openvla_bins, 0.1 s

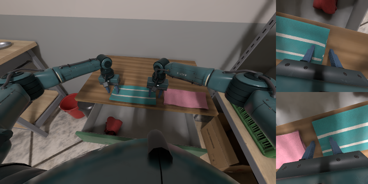R 102 19 638, -4 67 74, -99 -13 7, 48. L -157 -4 660, 4 69 72, -99 -7 13, 48. Base. Camera 1294, 0 -68 -73

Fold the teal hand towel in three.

128 128 128 128 127 129 111 128 128 128 127 129 127 111 128 128 128
